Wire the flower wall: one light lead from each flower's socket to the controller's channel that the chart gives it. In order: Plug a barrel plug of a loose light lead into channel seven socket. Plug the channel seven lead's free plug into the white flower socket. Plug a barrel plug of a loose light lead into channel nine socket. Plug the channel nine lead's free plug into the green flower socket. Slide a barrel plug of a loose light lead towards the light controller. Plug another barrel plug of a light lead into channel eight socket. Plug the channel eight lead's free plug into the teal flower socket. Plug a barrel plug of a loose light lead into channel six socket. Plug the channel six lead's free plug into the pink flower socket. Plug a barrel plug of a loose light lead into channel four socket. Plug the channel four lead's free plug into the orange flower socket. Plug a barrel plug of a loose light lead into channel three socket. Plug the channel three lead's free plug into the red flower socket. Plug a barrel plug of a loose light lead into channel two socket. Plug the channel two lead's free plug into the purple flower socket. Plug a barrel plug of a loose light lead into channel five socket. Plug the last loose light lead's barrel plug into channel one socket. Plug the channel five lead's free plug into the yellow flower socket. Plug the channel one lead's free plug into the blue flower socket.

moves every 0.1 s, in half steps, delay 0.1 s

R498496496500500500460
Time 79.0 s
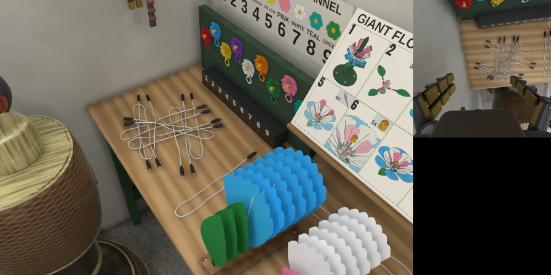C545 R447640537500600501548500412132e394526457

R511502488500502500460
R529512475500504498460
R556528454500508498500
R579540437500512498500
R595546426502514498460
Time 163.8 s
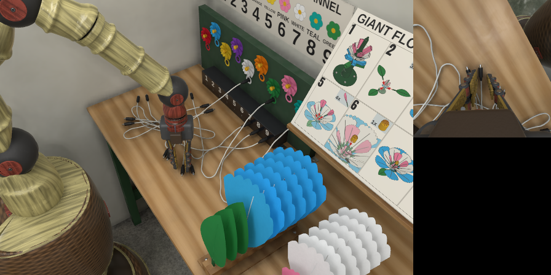C545 R474721452500600498400500502024e407575432

R498504498
hold
hold
hold
R498504498498500500490
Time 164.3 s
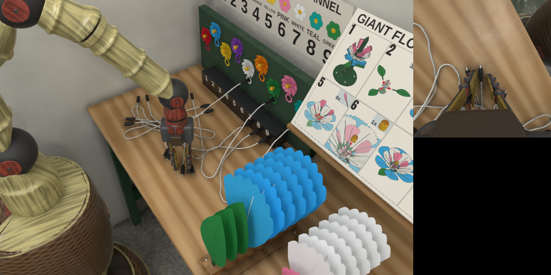C545 R474722452500600499400500502024e407575432

R498504500498500500490
R498502498500500500490
hold
Re500514502
hold
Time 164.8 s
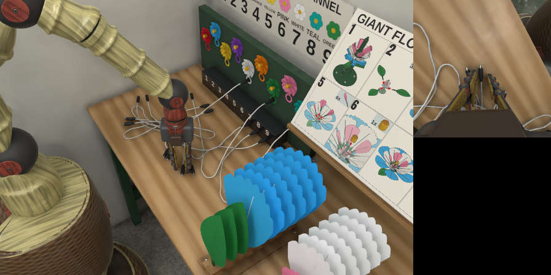C545 R475722452501600499400501502021e406575431

R494502500498500502482
hold
hold
hold
hold
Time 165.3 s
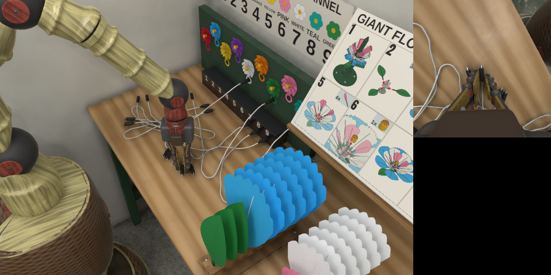C545 R475722452501600498400501503011e406576432

hold
hold
hold
hold
hold
R496476500500498500500
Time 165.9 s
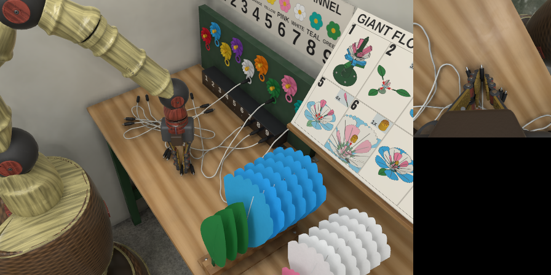C545 R475722452500600498400500503010e406576432

R498450504500488500500
R511428522502458500500
R522428543500426502500
R532440557500406502500
R531456559500400502500
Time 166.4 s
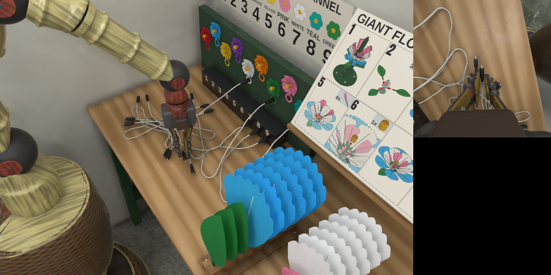C545 R478708459501600498409500460010e401572432

R530466555502400502500
R530468553502400502500
R534468553502398500500
R534468555502398500500
R536468556502398500500
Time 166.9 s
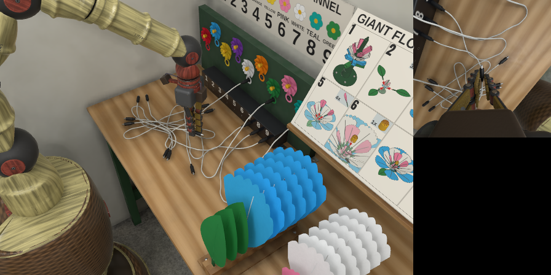C545 R486700474501600499473499404010e406573437

R538468556502400502500
R551470560502402502500
R567476567502408500500
R585494572502434500500
R593516568500464500500
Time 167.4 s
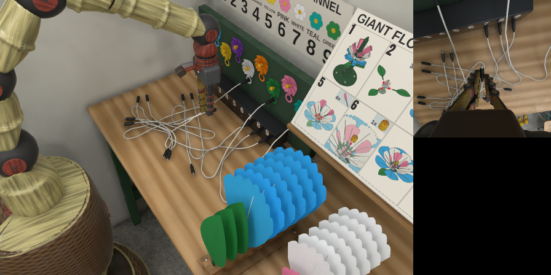C545 R501694491500600500549500413010e418578446

R584552554500486498500
R562580539
R531590517
R512578505
R500554496
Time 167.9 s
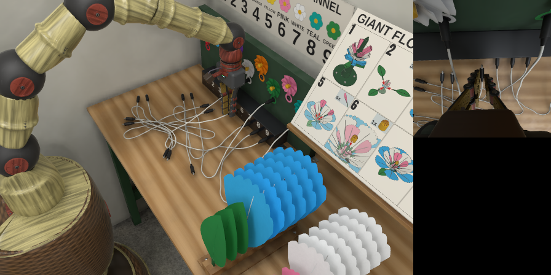C545 R515713500500600500555500417010e433592455

R498534496
R498514496502500500500
hold
hold
hold
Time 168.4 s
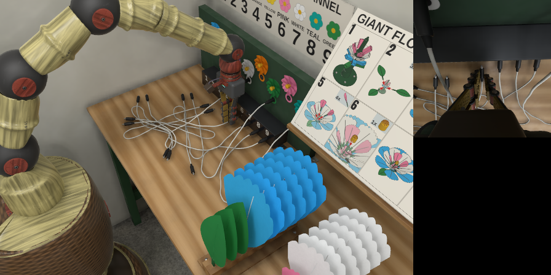C545 R514717500501600501555500416010e435594455

hold
R502498502
R506496504500498500500
R510496506
R512496507
R512496505
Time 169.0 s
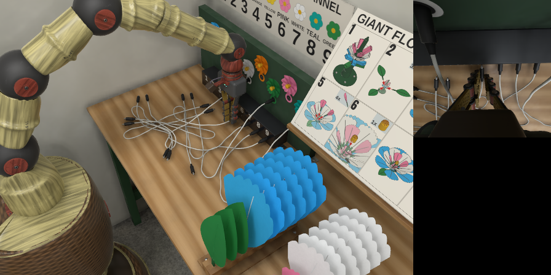C545 R516717501500600500556500417010e436595457

R512496505
R514496507
R514496509
R518496509
R518496509
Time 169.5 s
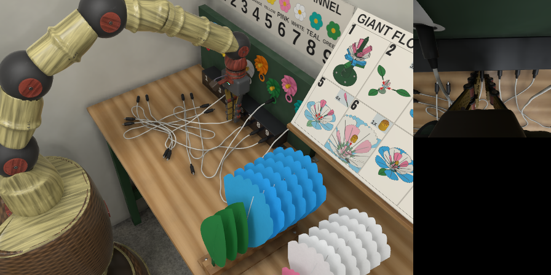C545 R519717503499600500556500417010e438597458

R518496511
R516496509
R502494500
R494492496
R492492494
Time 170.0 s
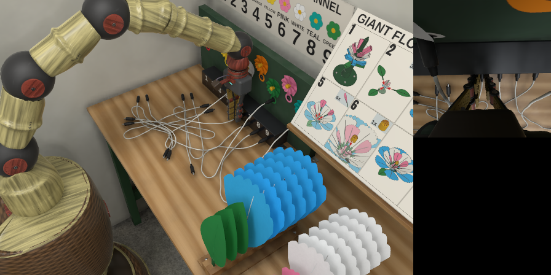C545 R520718503500600500556500417010e438598458

hold
hold
hold
hold
R498494498
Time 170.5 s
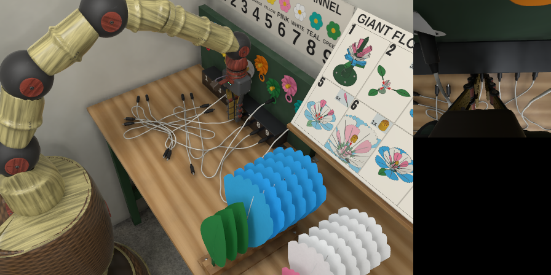C545 R520718503501600501556500417010e438597457

R502496500
R508496504
R512496507
R512496507
hold
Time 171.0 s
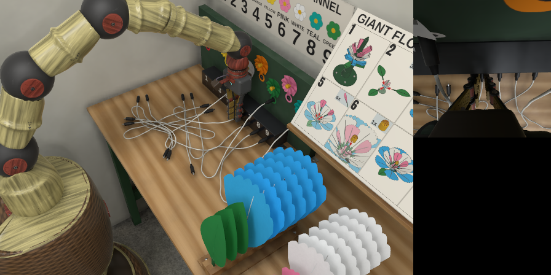C545 R520717503499600500556500417010e439598459

R504496500
R496494496
R494494496
hold
hold
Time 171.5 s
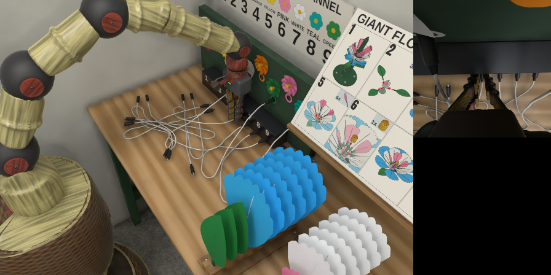C545 R520718503501600500556500417010e438597458

R494492496500500500514
hold
hold
hold
R500500498
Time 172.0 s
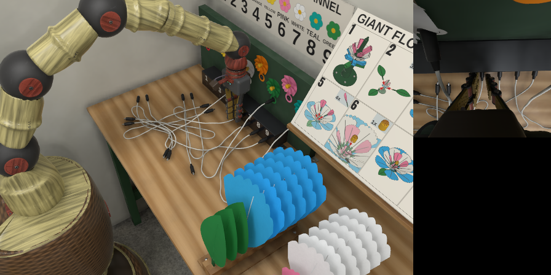C545 R519717503501600500556500417024e437596458

hold
R494486494
R483462487
R457444472
R424444451500502500500
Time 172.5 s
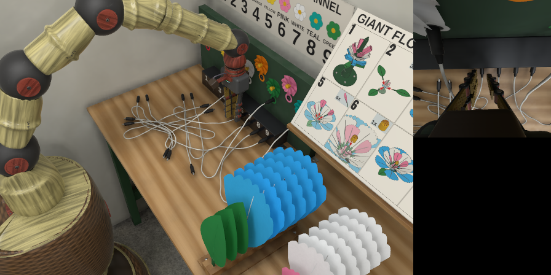C545 R516712501501600500556500417024e433592455

R403454430500522500500
R404464416500552498500
R420476414500580500500
R439484419500596500500
R455490426500602500500
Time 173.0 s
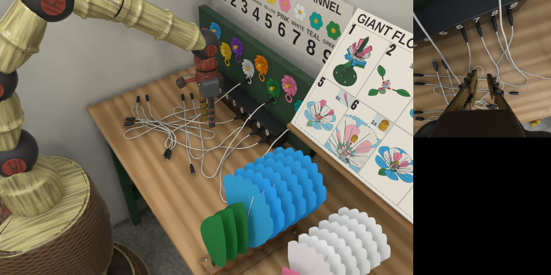C545 R495704482503600501511500401024e414577442

R461496430498604500500
R463500430498604500500
R463504430498604498500
R465508428498604498500
R465516430496602500500
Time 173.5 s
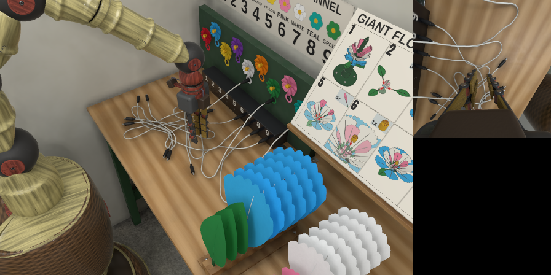C545 R486705464503600498428501430024e405573434

R471524437496592500500
R476536449496574500500
R483538465498550500500
R491534484
R498520496
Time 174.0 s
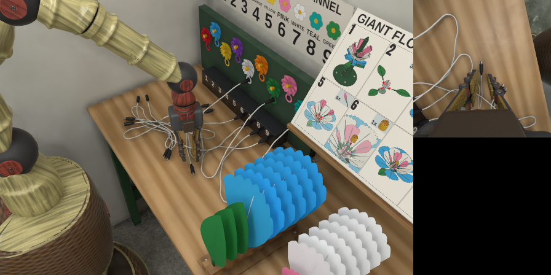C545 R481713453501600495402500479024e406574432

R498508500
hold
hold
hold
R502512494
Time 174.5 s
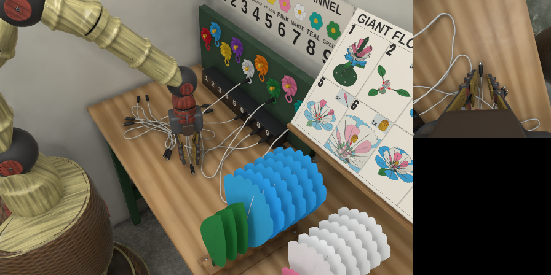C545 R481715453501600495402500479024e407575432

R506526492
R504530492
R502524498
R498514500
R498510500
